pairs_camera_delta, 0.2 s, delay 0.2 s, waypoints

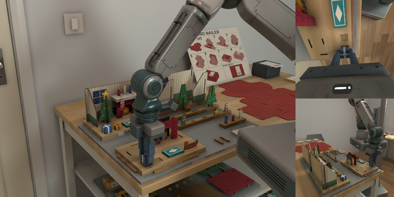R -4 169 941, 0 93 37, 57 30 -77, 27. Camera 549, 1 -93 -36

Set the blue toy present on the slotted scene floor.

position x=+0 y=+3 z=+2 rotation rx=+0.0 ry=+0.4 rz=+0.4 grip=-6
